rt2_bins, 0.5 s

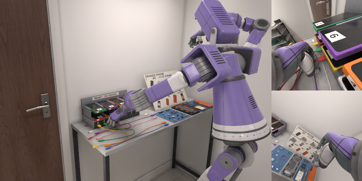R 400 -274 1331, 0 0 -100, 100 0 0, 11, tips 17 28 106, 17 66 108, 6 43 74, -10 40 66. L 534 355 860, 34 -2 -94, 2 -100 2, 0, tips 18 -35 107, 19 -57 108, 7 -44 74, -10 -40 66. Base. Camera -479 1000 1428, 74 -61 -27, -63 -77 1

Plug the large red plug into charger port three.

0 128 128 128 128 128 128 224 128 128 128 128 128 128 128 128 128 128 128 128 136 129 128 128 128 145 255 128 123 125 129 134 125 129 128 126 128 128 126 128 128 128
